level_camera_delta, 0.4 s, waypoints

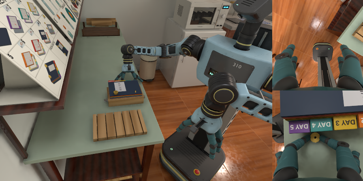R -15 640 870, 7 90 -43, -99 0 -15, 21, tips 19 -25 134, 19 12 129, -19 94 113, -19 -95 113. L 239 467 335, 0 100 0, -65 0 76, 112, tips 19 66 131, 19 -66 131, -19 -66 131, -19 66 131. Base. Camera 1449, 4 62 78, 100 -6 0

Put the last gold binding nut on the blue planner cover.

R494502528500500500486t500504499i501495498m500501499r500500500 L500500500500500500500 B500500500
